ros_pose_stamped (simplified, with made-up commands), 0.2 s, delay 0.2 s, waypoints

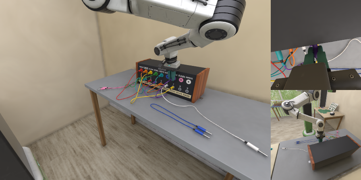R 755 -79 985, 25 -2 -97, -7 -100 0, 12. Base. Camera 18 -404 1289, 67 59 -45, 65 -76 -3
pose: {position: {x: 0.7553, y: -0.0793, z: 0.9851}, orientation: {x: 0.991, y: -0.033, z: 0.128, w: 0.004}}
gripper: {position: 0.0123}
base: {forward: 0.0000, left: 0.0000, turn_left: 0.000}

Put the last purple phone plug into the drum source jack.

pose: {position: {x: 0.7723, y: -0.0807, z: 0.9858}, orientation: {x: 0.991, y: -0.031, z: 0.133, w: 0.004}}
gripper: {position: 0.0000}
base: {forward: -0.0001, left: 0.0004, turn_left: 0.000}
